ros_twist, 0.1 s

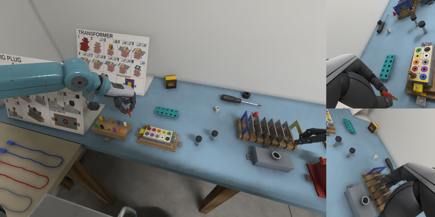R 384 -335 194, 0 -1 -100, 87 50 0, 96, tips 15 -12 123, 21 106 124, 4 106 125. L 454 250 145, 0 0 -100, -76 65 0, 1, tips 15 -35 125, 16 -57 126, 7 -44 68. Base. Head 15 48. Camera 121 21 577, 65 17 -74, 26 -97 0

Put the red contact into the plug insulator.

right_twist: {linear: {x: 0.000, y: 0.000, z: 0.000}, angular: {x: 0.00, y: 0.00, z: 0.00}}
right_gripper: {position: 0.096}
right_thumb: {thumb_x: 0.000, thumb_y: 0.000, thumb_z: 0.000}
right_index: {index_x: 0.000, index_y: 0.000, index_z: 0.000}
right_middle: {middle_x: 0.000, middle_y: 0.000, middle_z: 0.000}
left_twist: {linear: {x: 0.003, y: -0.219, z: -0.005}, angular: {x: 0.00, y: 0.00, z: 0.00}}
left_gripper: {position: 0.000}
left_thumb: {thumb_x: 0.000, thumb_y: 0.000, thumb_z: 0.000}
left_index: {index_x: 0.000, index_y: 0.000, index_z: 0.000}
left_middle: {middle_x: 0.000, middle_y: 0.000, middle_z: 0.000}
cmd_vel: {linear: {x: 0.000, y: 0.000}, angular: {z: 0.00}}
head: {pan: 0.00, tilt: 0.00}
